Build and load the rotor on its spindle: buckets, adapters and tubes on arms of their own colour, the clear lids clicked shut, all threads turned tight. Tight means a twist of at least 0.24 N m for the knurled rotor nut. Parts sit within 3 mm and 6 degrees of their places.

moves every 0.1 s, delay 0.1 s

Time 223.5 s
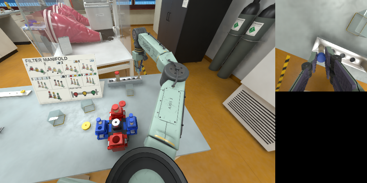C546 R503606412500600500417500445017e537562330 E511546

hold
R500494500
R500484500
R500470500
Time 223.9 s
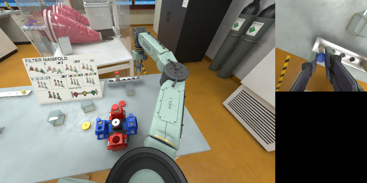C546 R503604412500600500417500445016e537561329 E511546

R500458500
R497450494
R494449485500501500500e494471494
R490456474
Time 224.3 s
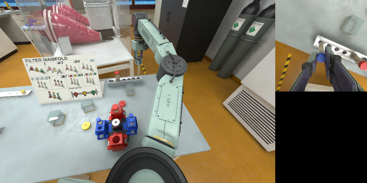C546 R502586410500600501416500445016e533554329 E511546

R486465464499501500500
R483476456499501500500
R482485451e528491484
R481491449499501500500e527494483
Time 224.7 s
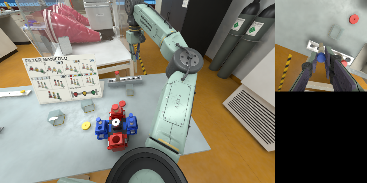C546 R496572394501600501416501446016e540545324 E511546

R480493448e522494485
R479494448498501501500e518495486
R479494448498501501500e515494487
R479494448499502501500e512494488
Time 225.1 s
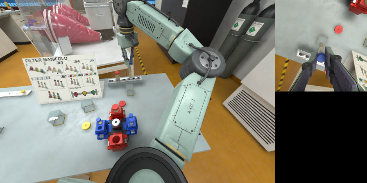C546 R488569372501600501415501448016e550542317 E511546

R480494448e510493489
R480494447499501500500e507492490
R480494448e504490491
R479494448498501500500e501489492
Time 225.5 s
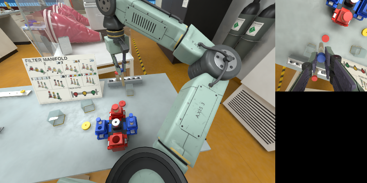C546 R480567350501600502414502449016e554539312 E511546

R478493447e499488493
R478493447499501501500e498487493
R479494448499501501500e496486493
R480494448499501501500e492493501
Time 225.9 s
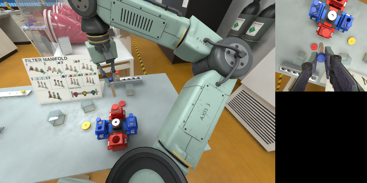C546 R471564328501600501413501450016e554533308 E511546

R479494447e487497508
R479496448499501500500e482500514
R480501450e478502516
R484509459e479509520
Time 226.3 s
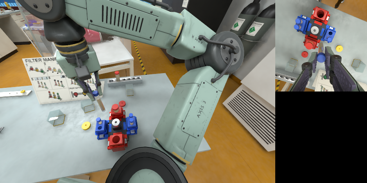C546 R464562309501600501413502451016e549530310 E511546

R490518475e487514518
R495524489e496515513
R498526496499501501500
R499519499
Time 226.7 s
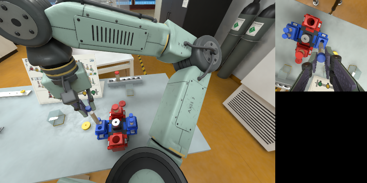C546 R459570297501600501412501452016e543534316 E511546

R499509500
hold
hold
hold
R501505500
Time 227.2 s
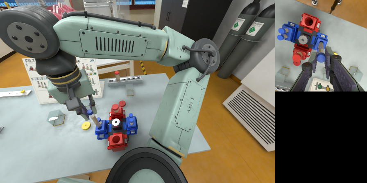C546 R459574297500600500412501452016e543536317 E511546

R501510499500499501500
R500512499
R500511500
R500515500
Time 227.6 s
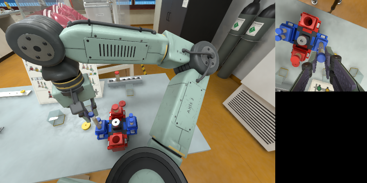C546 R459577296500600500412500452016e544538318 E511546

R500521500
R500526500
R500529500
R500529500
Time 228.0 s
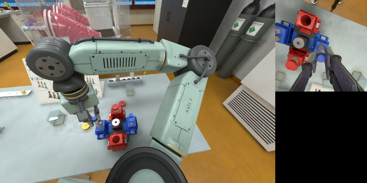C546 R459587297500600500413500451016e545542319 E511546

R500528499
R500521499
R501513500
R500506500e502499499
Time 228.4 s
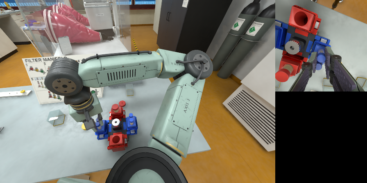C546 R459597296500600500413500452016e546546321 E511546

R500502500
hold
hold
R500501500500500500513
hold
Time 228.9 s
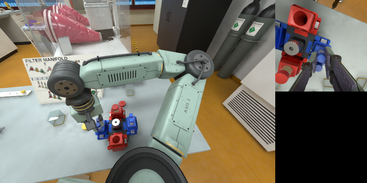C546 R459598296500600500412500452016e546546321 E511546

hold
hold
hold
hold
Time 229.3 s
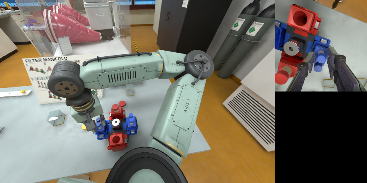C546 R459599296500600501412500452029e546546321 E511546

R500493500500500500518
R500481500
R500474511
R501475529500501500500
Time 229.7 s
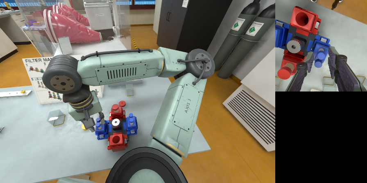C546 R459593297500600501413500452036e546545320 E511546

R502483545
R502494552500501500500
R501501556500501499500
R501504556500502499500e499508504
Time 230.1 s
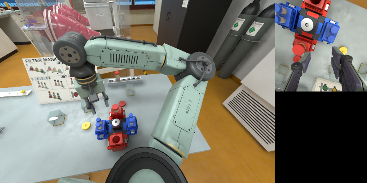C546 R460588315499600500412499453047e548547320 E511546

R501505557501502500500e497507504
R501505555e495507505
R501505556501502500500e492507507
R501505557e489506508
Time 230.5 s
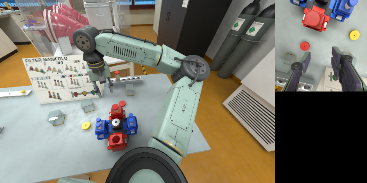C546 R460589339500600499411499455047e546551322 E511546

R501505556501502500500e487505508
R501505556e484505509
R501505557502502500500e481504510
R501506556e479503510
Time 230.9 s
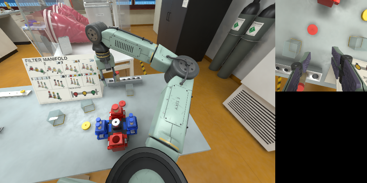C546 R460591363500600499410499457047e541553326 E511546

R502506556501502499500e474503511
R501505556e471503510
R501506556502501500500e467503511
R501508555502501500500e464504510
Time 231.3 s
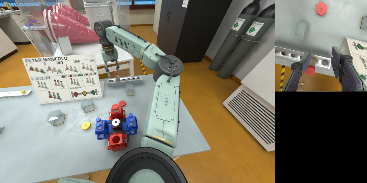C546 R461593386500600498409499459047e530555330 E511546

R501511548e465505508
R500513535
R499511521
R499505508
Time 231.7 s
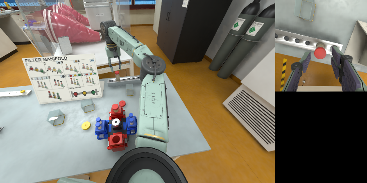C546 R462597404500600499408499460047e515557334 E511546

hold
hold
hold
hold
hold
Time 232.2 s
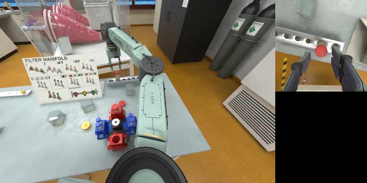C546 R461598405500600500408500460047e514557334 E511546

R499500501
hold
hold
hold
R500510499
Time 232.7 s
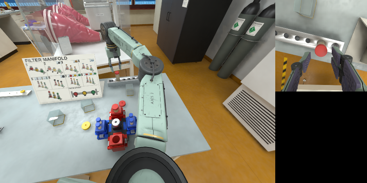C546 R461598405500600500408500460047e514557334 E511546

R501519498
R501521498
R501516499
R500510500
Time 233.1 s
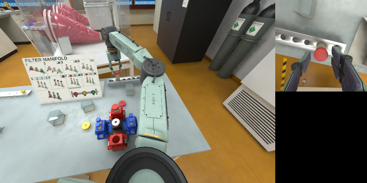C546 R461603404500600500408500460047e516561335 E511546

hold
hold
hold
hold
R500500500500501500460
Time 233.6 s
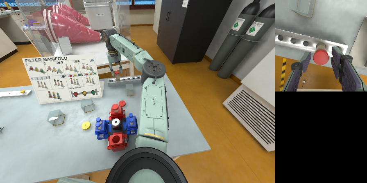C546 R461606404500600500408500460047e517562335 E511546

R500500500500501500460
R500500500500500500460
R500500500500500500460
R500500500500500500464
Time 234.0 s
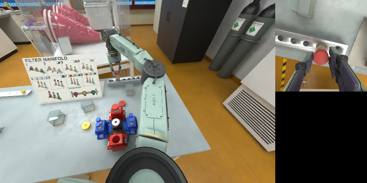C546 R461606404500600500408500461032e517562335 E511546

hold
hold
hold
R500498500
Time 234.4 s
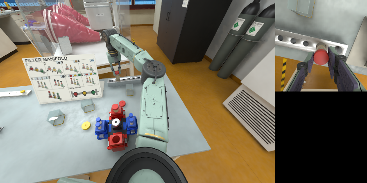C546 R461606404500600500408500461031e517562335 E511546

R500490500
R500479500
R500465500e490479497
R500455500e485474496
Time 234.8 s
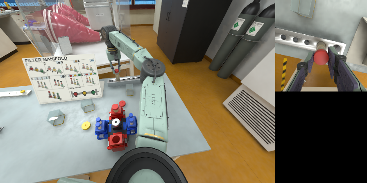C546 R461600404500600500408500461030e516560335 E511546

R500449500e480473495
R500448498e477473495
R501450494e483475492
R503455487e495478492
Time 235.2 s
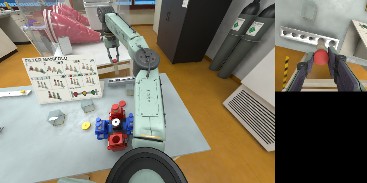C546 R462579404500600500408500461031e508549332 E511546

R507473474e524486494
R511489463e548494493
R514499455e556500491
R514500452e550501489
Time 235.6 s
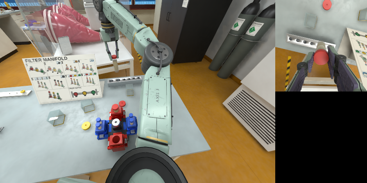C546 R465569392500600502408501461030e517543329 E511546

R512501457e539501489
R508500468
R505501482
R502501493
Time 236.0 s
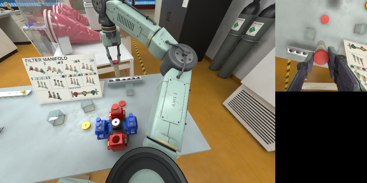C546 R469569376500600501408501461030e534543325 E511546

hold
hold
hold
B499502500
B498505500
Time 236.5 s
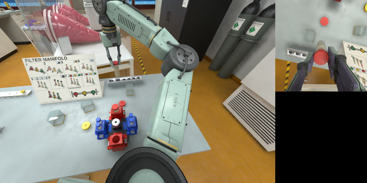C546 R469569375500600500408500461030e535543324 E511546

B497510500
B495514500
B493518500
B491522500
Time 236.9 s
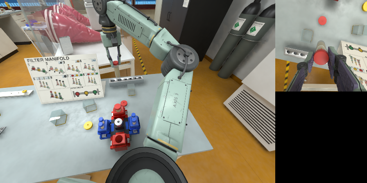C546 R469569375500600500408500461030e534543324 E511546

B490526500
B489530500
B488533500
B486536500
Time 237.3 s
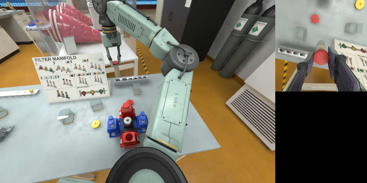C546 R469569375500600500408500461030e535543324 E511546

B485539500
B485541500
B484543500
B483544500
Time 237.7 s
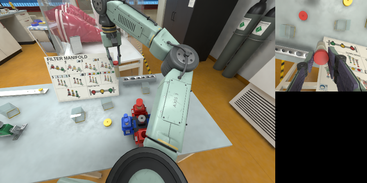C546 R469569375500600500408500461030e533543324 E511546

B483544500
B483545500
B483545501
B484544501
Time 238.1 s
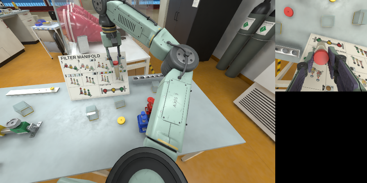C546 R469569375500600500408500461030e533543324 E511546

B484543500
B485541500
B485539500
B486536500
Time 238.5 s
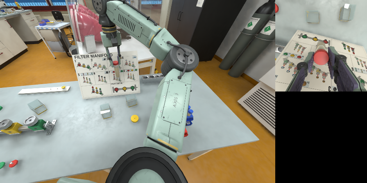C546 R469569375500600500408500461030e535543324 E511546

B487535500
B488532500
B489528500
B491524500
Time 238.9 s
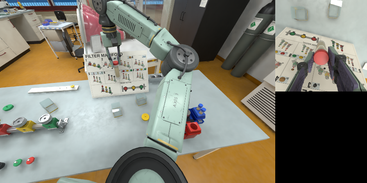C546 R469569375500600500408500461030e534543324 E511546

B493519500
B494516500
B495512500
B497508500
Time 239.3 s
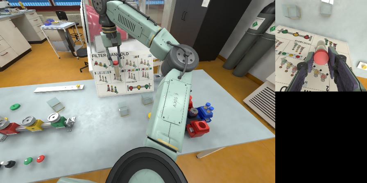C546 R469569375500600500408500461030e535543324 E511546

hold
hold
hold
hold
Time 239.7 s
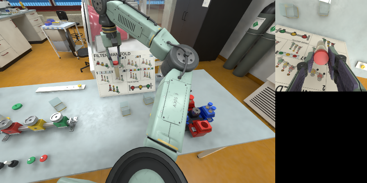C546 R469569375500600500408500461030e535543324 E511546

hold
R508497495
R517494488
R529493480
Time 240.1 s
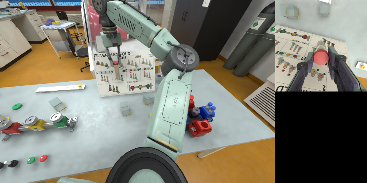C546 R471569375500600500408500461030e537543324 E511546

R537495474e538498479
R543496471e543489468
R545497469e543490464
R545497468e541498465
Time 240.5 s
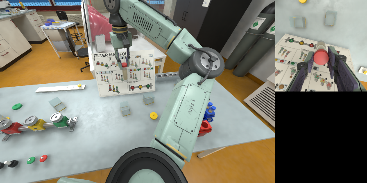C546 R485567365500600501408500461030e552541315 E511546

R546498468e539505466
R546498469e536499460
R547498468e534495453
R546497468e531499454
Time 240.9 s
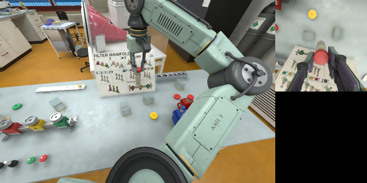C546 R504566351500600501408500461030e569541299 E511546

R546497468e528500452
R546498468e524498449
R545498468e521501449
R545497468e516498445
